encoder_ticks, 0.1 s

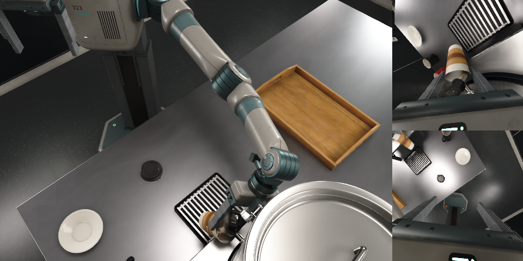R joints 142 6 -106 69 142 -101 61, 522 26 1475, 0 0 -100, 0 -100 0, 128. L joints 79 40 -41 35 79 -90 5, 818 493 1116, 33 -43 -84, -18 85 -50, 77. Torso joints 799. Camera 1077 420 1976, -56 -3 -83, -6 100 1
3668,2112,837,2838,3660,903,2741,128,2947,2499,1582,2441,2948,1023,2104,77,799

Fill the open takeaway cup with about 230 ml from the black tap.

3668,2111,837,2836,3660,903,2740,128,2949,2498,1585,2429,2951,1022,2098,71,799
